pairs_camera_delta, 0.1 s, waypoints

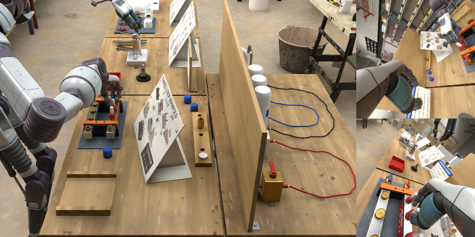R -310 -85 1995, 5 84 54, 41 -51 75, 24, tips 22 36 153, 30 80 155, 6 80 154. L -225 -468 2192, 44 66 61, -55 -34 76, 36, tips 21 -30 153, 30 -86 154, 6 -86 154. Base. Camera 1185, 1 -83 -56

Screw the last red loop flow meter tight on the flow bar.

R: position x=+1 y=+0 z=-1 rotation rx=+1.1 ry=-8.6 rz=-4.8 grip=+1 thumb thumb_x=+0 thumb_y=+0 thumb_z=+0 index index_x=+0 index_y=-1 index_z=-1 middle middle_x=+0 middle_y=+1 middle_z=+1 | L: position x=+0 y=+1 z=-1 grip=+1 thumb thumb_x=+0 thumb_y=+0 thumb_z=+0 index index_x=+0 index_y=-1 index_z=+0 middle middle_x=+0 middle_y=-1 middle_z=+0 | base forward=+1 left=+0 turn_left=+0.0
